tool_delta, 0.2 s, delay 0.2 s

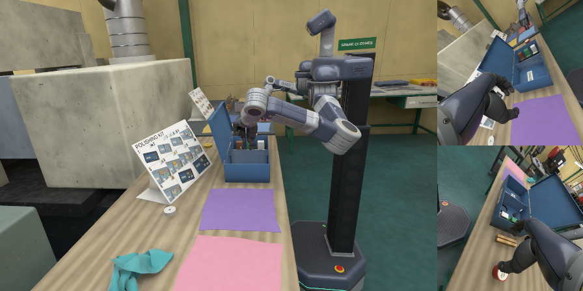R 275 421 1590, -5 100 2, -41 0 -91, 72, tips 15 3 124, 24 91 125, 6 91 125, -10 40 66, -21 39 59. L 89 334 894, -3 98 18, 17 18 -97, 36, tips 15 -21 124, 24 -72 125, 6 -72 126, -10 -40 66, -22 -39 59. Base. Camera 603, -3 35 94, 100 8 0

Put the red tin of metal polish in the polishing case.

R475490511501503528501t500500500i500500500m500500500r500500500l499500499 L500500500500500500499t500500500i500500500m500501500r500500500l500500499 B500500500
